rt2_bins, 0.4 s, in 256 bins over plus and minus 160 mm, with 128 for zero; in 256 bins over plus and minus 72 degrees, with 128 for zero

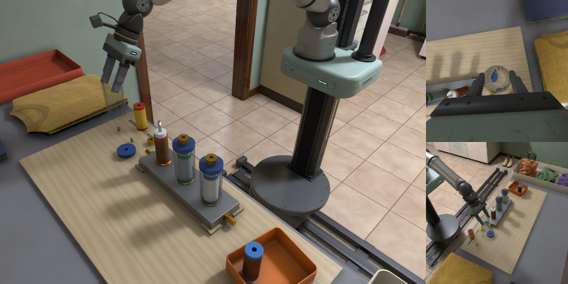R 815 -157 238, 50 -4 -87, -7 -100 0, 54. Base. Camera 1173 619 688, -54 -56 -63, -73 69 1

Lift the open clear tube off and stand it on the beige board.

0 134 97 65 128 128 128 143 128 128 128
